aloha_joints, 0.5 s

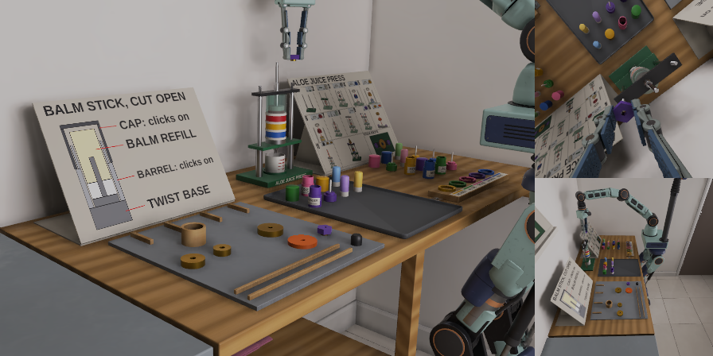R joints -1 48 29 49 -21 87 -134, 648 142 347, 0 1 -100, 40 92 1, 27. Torso joints 384. Base. Camera -426 1430 441, 65 -72 -26, -74 -67 1
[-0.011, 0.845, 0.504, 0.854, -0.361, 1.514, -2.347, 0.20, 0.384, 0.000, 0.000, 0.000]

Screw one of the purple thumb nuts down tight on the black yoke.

[0.011, 0.880, 0.494, 0.940, -0.377, 1.396, -2.358, 0.16, 0.384, 0.000, 0.000, 0.000]
